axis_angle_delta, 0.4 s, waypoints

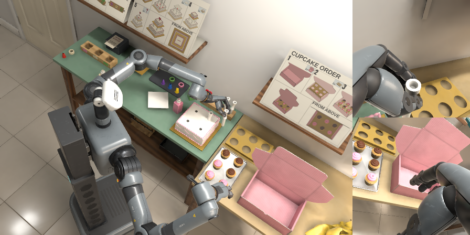R 329 -509 318, 0 0 -100, 100 0 0, 96, tips 17 -13 122, 29 106 123, 6 107 125, -18 107 121. L 700 -119 218, 18 -72 -67, -97 -24 0, 10, tips 17 -32 124, 24 -56 125, 6 -60 124, -14 -43 57. Base. Camera -193 -824 1632, 36 46 -81, 86 -50 10

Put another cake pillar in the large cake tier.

right position: 0.0 0.0 0.0
left position: -9.0 3.7 0.6; rotation: 0.62 0.79 0.02 0.6; gripper: 0.0; thumb: 0.0 -0.8 -0.2; index: 0.0 0.4 -0.1; middle: 0.0 0.5 -0.2; ring: 0.0 0.0 0.0
base: 0.0 0.0 0.0
